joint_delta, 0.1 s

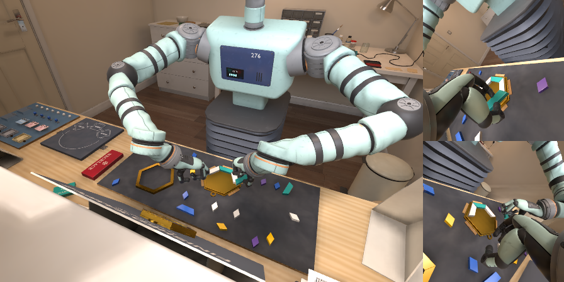R joints 84 38 -77 78 144 -78 -58, 491 -21 60, -3 5 -100, -57 82 6, 13, tips 14 21 90, 14 57 91, 5 37 62. L joints 77 57 -77 103 135 -69 -54, 422 102 52, -2 -2 -100, 52 85 -3, 6, tips 15 -25 90, 15 -50 91, 5 -37 53. Torso joints 169. Base. Camera 891 210 543, -74 -33 -59, -41 91 1

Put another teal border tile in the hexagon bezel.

R500493502455516462480501t500500500i500500500m500500500 L514461499482485511527494t500495498i501506497m500500501 B500500500
